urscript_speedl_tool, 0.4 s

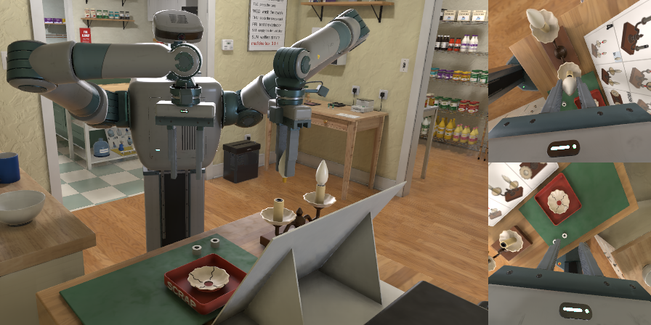R -123 333 927, 0 100 0, -100 0 1, 46. L 116 336 992, 1 100 0, 42 -1 -91, 34. Base. Camera 1473, 1 31 95, 100 -4 0

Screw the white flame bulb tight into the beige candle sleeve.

speedl(in_tool([0.007, 0.010, 0.015, 0.00, 0.00, 0.00]), a=5) # right
rq_move(162) # right
speedl(in_tool([-0.005, -0.002, 0.031, 0.01, 0.00, 0.02]), a=5) # left
rq_move(194) # left
set_base([0.000, 0.000, 0.000])
